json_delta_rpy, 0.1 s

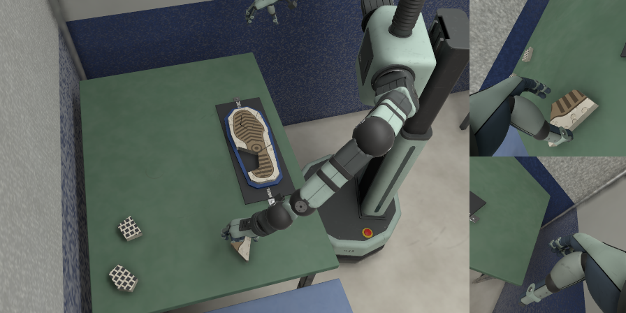R 460 -218 211, -1 0 -100, 100 0 -1, 81, tips 13 -10 103, 18 89 104, 3 90 105, -11 90 102. L 489 547 49, -1 1 -100, -100 7 1, 70, tips 12 2 104, 20 -81 106, 5 -81 105, -8 -34 55. Base. Camera 478 1071 1178, 3 -58 -81, -100 -7 0

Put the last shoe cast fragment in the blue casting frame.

{"left": {"position": {"x": -0.2, "y": 0.4, "z": -6.7}}}
